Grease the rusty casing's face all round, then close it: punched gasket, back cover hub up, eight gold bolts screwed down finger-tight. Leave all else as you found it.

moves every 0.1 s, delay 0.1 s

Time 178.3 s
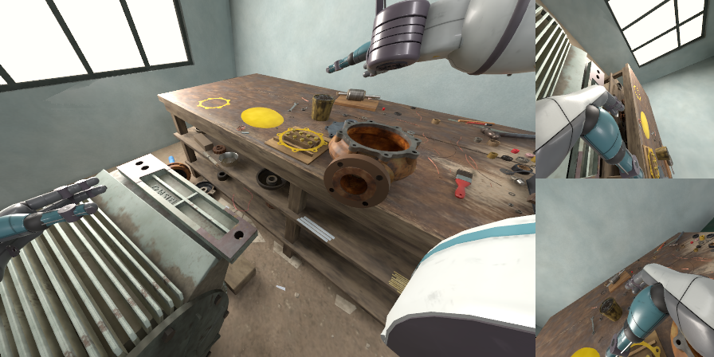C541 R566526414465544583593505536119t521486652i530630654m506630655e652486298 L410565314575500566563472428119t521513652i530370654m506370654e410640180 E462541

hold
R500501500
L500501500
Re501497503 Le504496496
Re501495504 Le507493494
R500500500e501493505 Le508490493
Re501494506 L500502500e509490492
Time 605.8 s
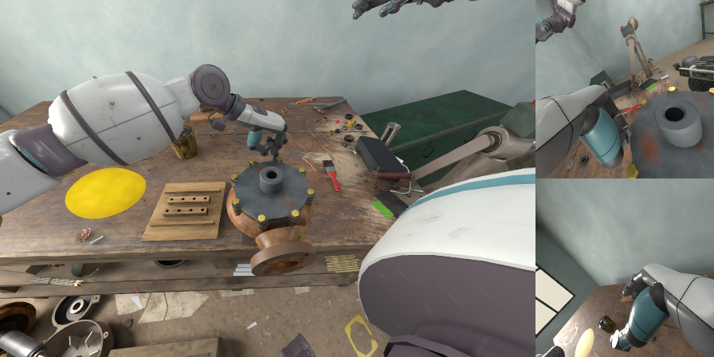C548 R572511419412538471469502595084t521506653i530610655m506610655e621453306 L503588361518598499406517471000t530447600i527444652m508445593e391548278 E462548

L509502513i499496501
L519500510e515494513
L518500505e512494510
Le505496504
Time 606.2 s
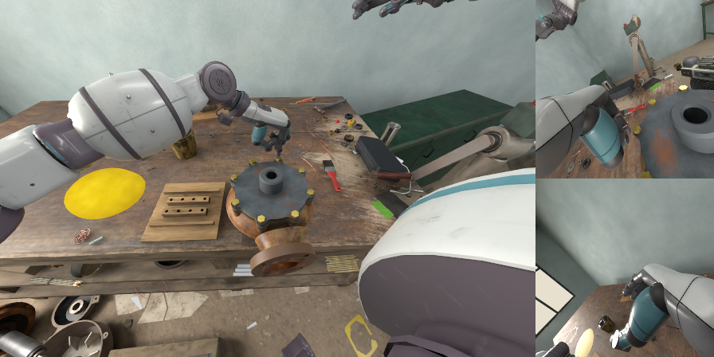C548 R572512419412538471469502595084t521506653i530610655m506610655e621453306 L508589365517598499406516471000t530447600i526442653m508445593e395547282 E462548

hold
hold
hold
hold
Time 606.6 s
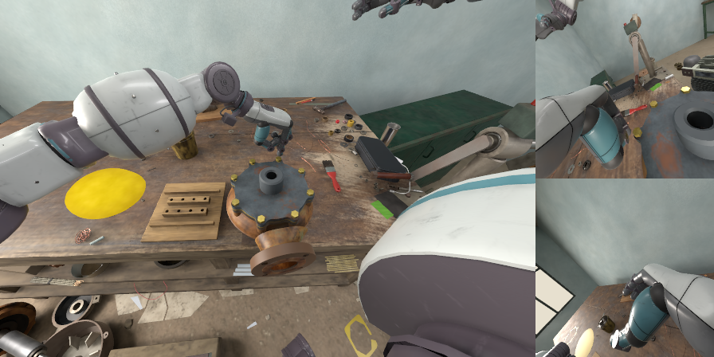C548 R572512419412538471469502595084t521506653i530610655m506610655e621454306 L508589365518598499406517471000t530447600i526442653m508445593e396548282 E462548

L500500494
L499500487
L501500481
L504500479i500498501
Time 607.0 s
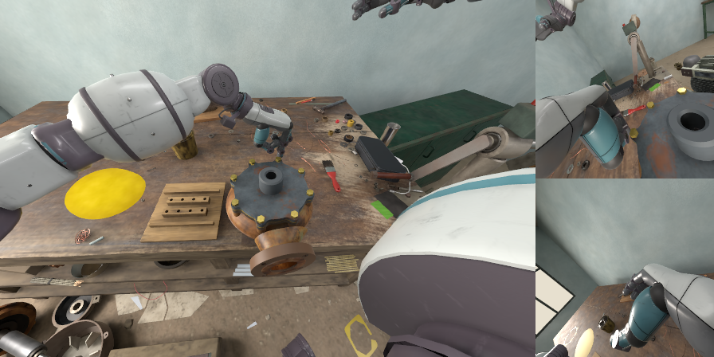C548 R572512419412538471469502595084t521506653i530610655m506610655e621454306 L508589361517598500406517470000t530446600i525437654m508445593e393548279 E462548

L508500478i501503499
L504499481i501506498
L492499487
L481500492i499500500e485499487
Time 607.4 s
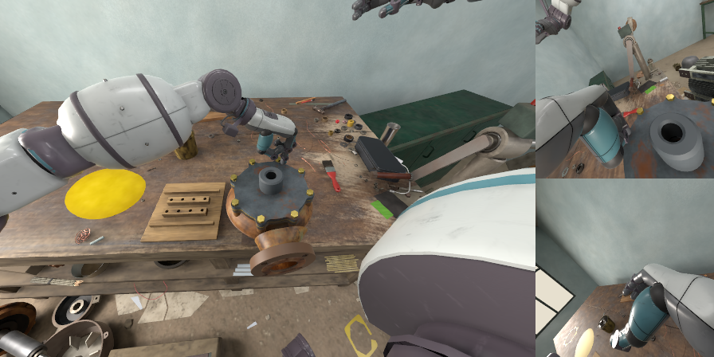C548 R572512419412538471469502595084t521506653i530610655m506610655e621454306 L509589354517599500406516471000t530446600i526441653m508445593e390547277 E462548

L483501502
L493500511i500499500
L499500518
L498499521
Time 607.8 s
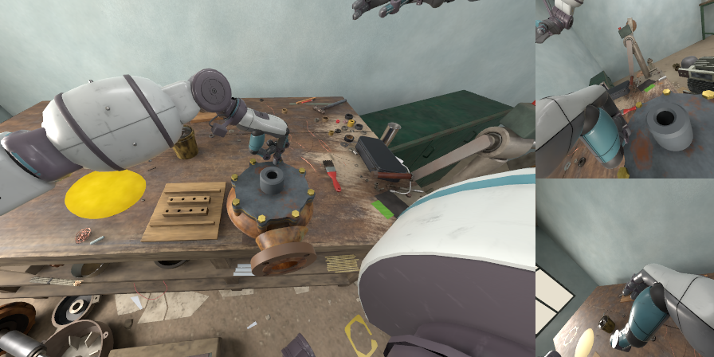C548 R572511419412538471469502595084t521506653i530610655m506610655e621453306 L505589356517598499406516471000t530447600i527445652m508445593e389548276 E462548

L495499522i499497501
L497501518
L509502513i499497501e510497509
L520501508i500498501
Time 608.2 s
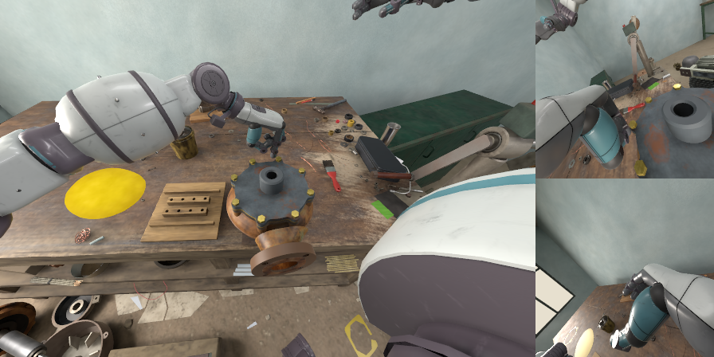C548 R572512419412538471469502595084t521506653i530610655m506610655e621453306 L504589363518598499406517471000t530446600i526442653m508445593e393548279 E462548

L517500499
L506500489
L500499482
L502500479i500501500
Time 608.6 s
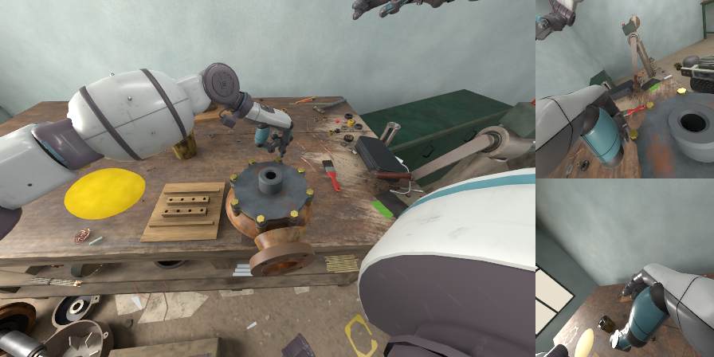C548 R572512419412538471469502595084t521506653i530610655m506610655e621453306 L508589361517598500406516471000t530446600i525435655m508445593e393547279 E462548

L507501480i500503499
L505500484i500505498
L493499488i501506498e489495491
L481499492i500502499e485498487
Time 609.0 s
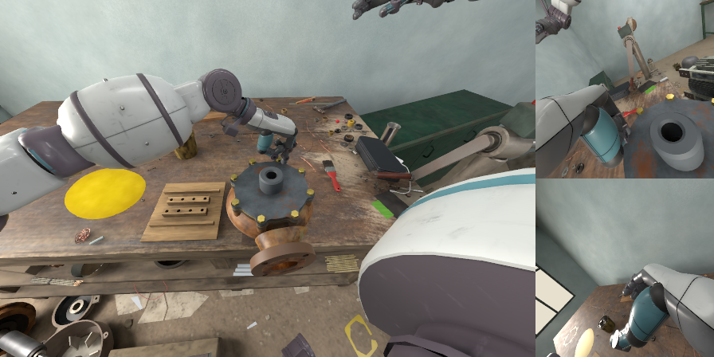C548 R572512419412538471469502595084t521506653i530610655m506610655e621453306 L509589354517599500406516471000t530446600i526440654m508445593e390547277 E462548

L483500501i500499500
L493501510i500499500
L499500518
L497500521
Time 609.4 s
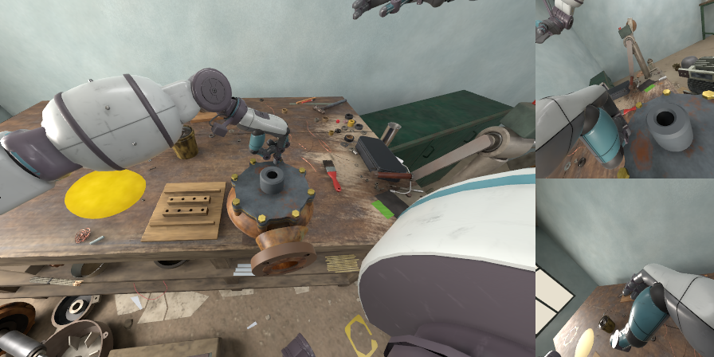C548 R572511419412539471469502595084t521506653i530610655m506610655e621453306 L505589356518598499406517471000t530447600i527445652m508445593e389547277 E462548

L495501522i499498501
L497502518i499497501
L509502513i499496501e511498509
L519500508e514494512
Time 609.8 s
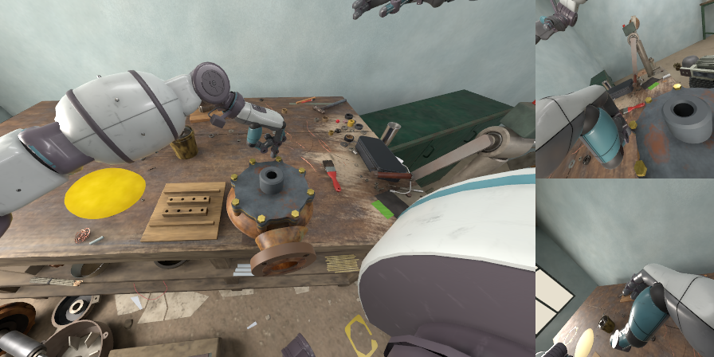C548 R572512419412538471469502595084t521506653i530610655m506610655e621453306 L504589363518598499406517471000t530446600i526442653m508445593e393549279 E462548

L516499499
L506501489i500501500
L501500482
L503500479i500501500
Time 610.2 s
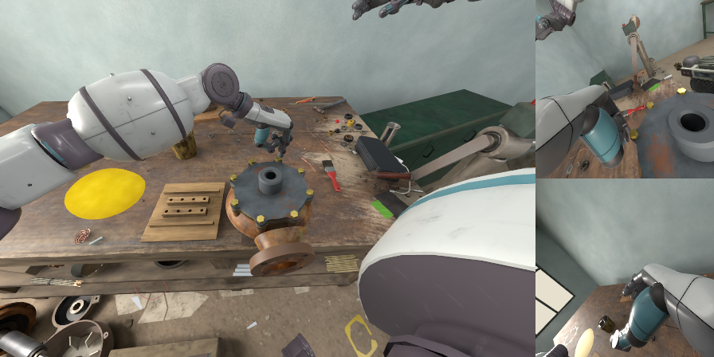C548 R572512419412538471469502595084t521506653i530610655m506610655e621453306 L508589361517598500406516471000t530445600i525436655m508445593e393547280 E462548

L507501480i501504499
L504500483i501506498
L492499488i501506498e489497491
L481499492i500502499e485498487
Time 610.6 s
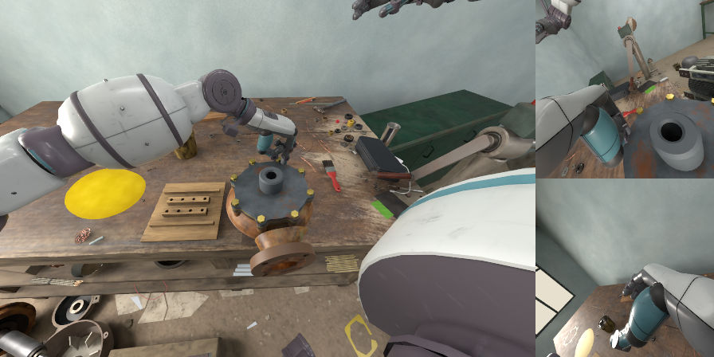C548 R572512419412538471469502595084t521506653i530610655m506610655e621453306 L509589354517599500406516471000t530445600i526441653m508445593e390547277 E462548

L483500501
L493500510i500499501
L499501518
L498500521
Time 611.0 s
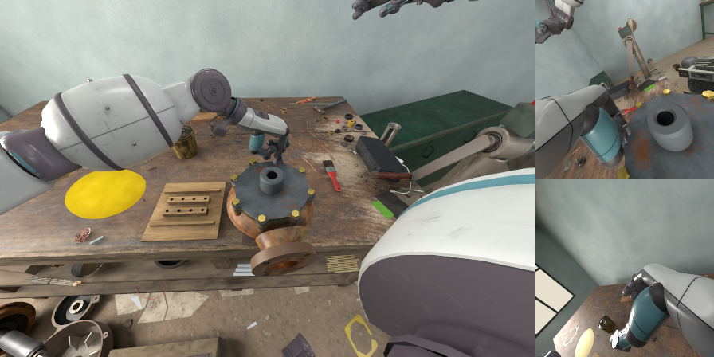C548 R572511419412539471469502595084t521506653i530610655m506610655e621453306 L505589357518598499406517471000t530446600i527445652m508445593e389547276 E462548

L495501521i499495502
L497501517
L509502513i498494502e511499509
L519501509i499499500e514495512
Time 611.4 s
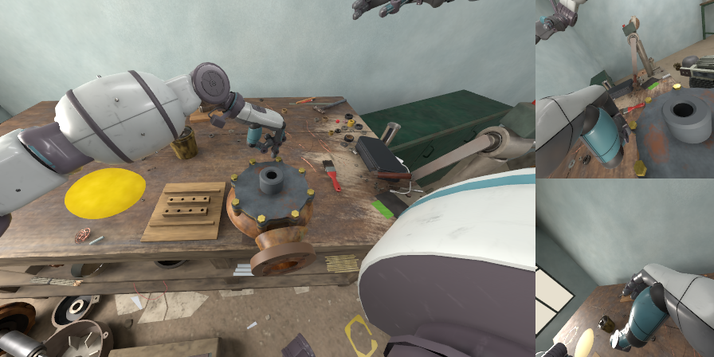C548 R572512419412538471469502595084t521506653i530610655m506610655e621453306 L504589363518598499406517471000t530446600i526440654m508445593e393548279 E462548

L516500499
L506500489i500501500
L500499482
L503500479i500499500
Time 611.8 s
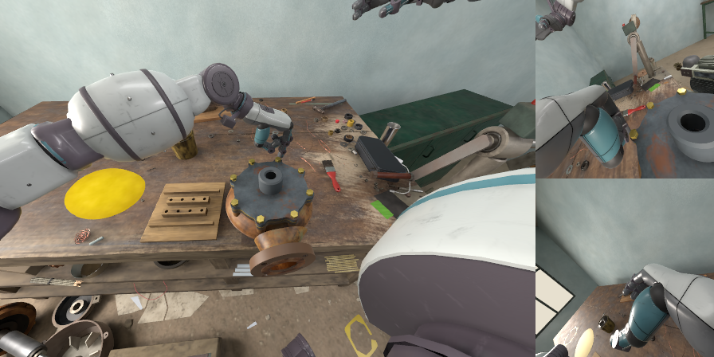C548 R572512419412538471469502595084t521506653i530610655m506610655e621453306 L508589361517598500406516471000t530445600i525435655m508445593e393547279 E462548

L507501480i500502499
L505500484i501509498
L492499488i501507498e489497491
L481500492i501504499e485498487
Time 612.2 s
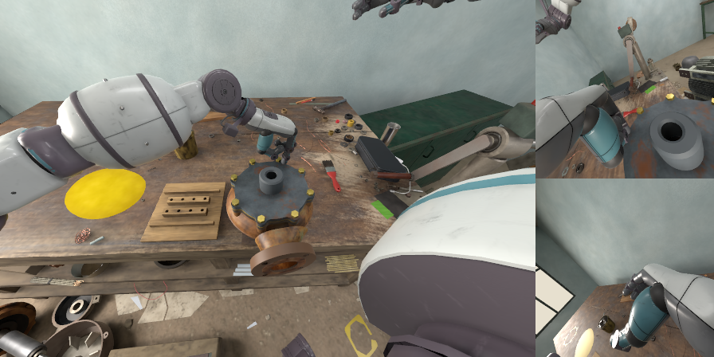C548 R572512419412538471469502595084t521506653i530610655m506610655e621453306 L509589354517599500406516471000t530445600i526440654m508445593e390547277 E462548

L483500501i500501500
L494500510
L499500518
L497500521
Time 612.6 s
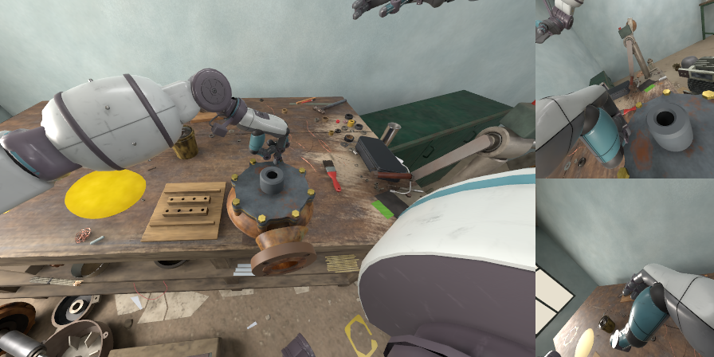C548 R572511419412539471469502595084t521506653i530610655m506610655e621453306 L505589356518598499406517471000t530447600i527445652m508445593e389547277 E462548

L494501522
L497502518
L509502513i499495502
L519500509i500498501e515495513
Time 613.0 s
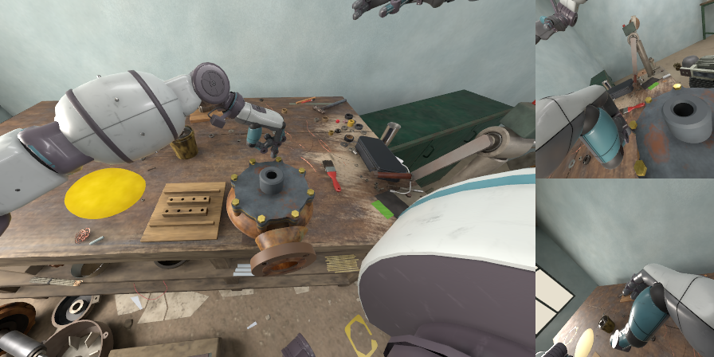C548 R572512419412538471469502595084t521506653i530610655m506610655e621453306 L504589363518598499406517471000t530446600i526440654m508445593e393548279 E462548

L518500505i500499500
Li500501500
hold
hold
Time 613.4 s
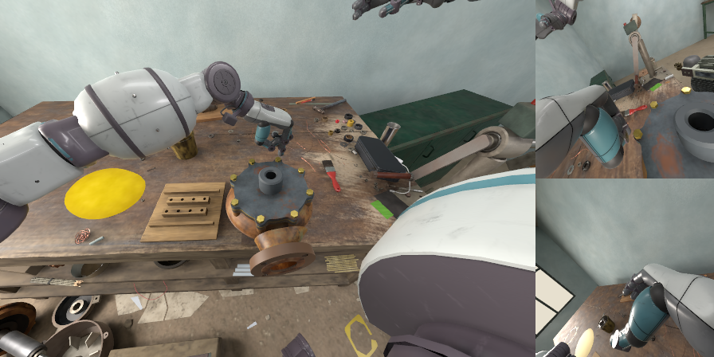C548 R572512419412538471469502595084t521506653i530610655m506610655e621453306 L508589365517598499406516471000t530446600i526440654m508445593e395547282 E462548

hold
Li500501500
L500500499
L499500494
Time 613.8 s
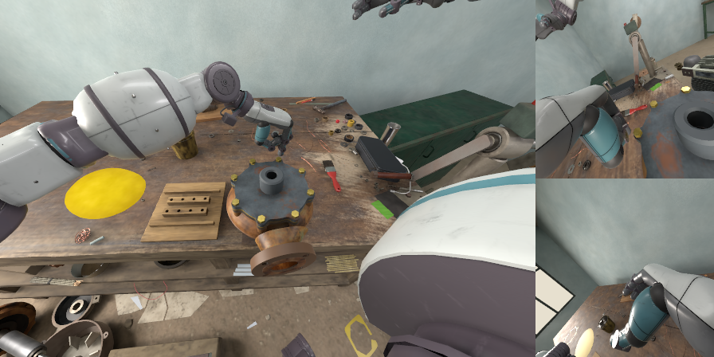C548 R572512419412538471469502595084t521506653i530610655m506610655e621453306 L508589365518598500406517471000t530446600i526440654m508445593e395547281 E462548

L498500488
L501500482
L504500479
L508501478
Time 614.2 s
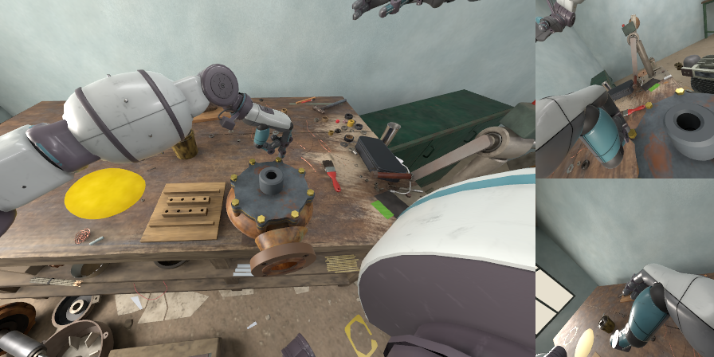C548 R572512419412538471469502595084t521506653i530610655m506610655e621453305 L509589359518598500406517470000t530446600i525435655m508445593e392547279 E462548

L505500482e494496495
L492499487i501504499e489496491
L481499492i500501500
L483501501i500499500
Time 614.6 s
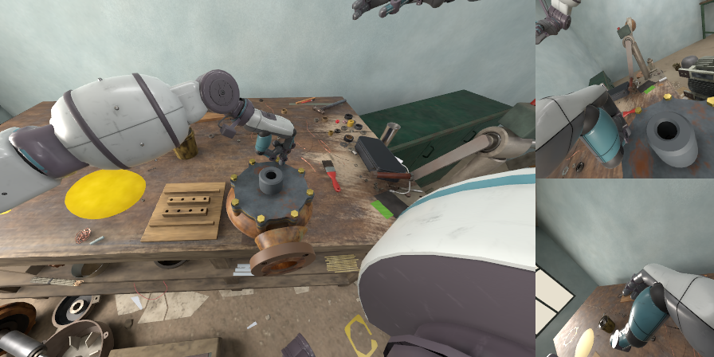C548 R572512419412538471469502595084t521506653i530610655m506610655e621453306 L507589354517599500406516471000t530446600i526441653m508445593e388546276 E462548

L494500511
L499500518
L498500521i500498501
L494500521i499498501
